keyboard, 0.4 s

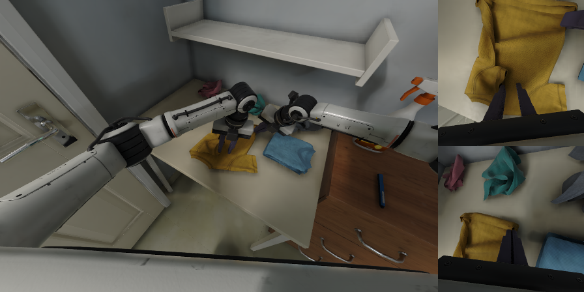R 178 483 480, -26 83 49, 82 46 -34, 2. L 24 477 362, -15 99 9, 98 15 -9, 28. Base. Head 3 52. Camera 1307, 0 78 62, 100 0 0

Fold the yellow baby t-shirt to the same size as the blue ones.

R> a1 w2 k8 e1 l3 L> d28 r25 s14 k1 q1 l8 z4
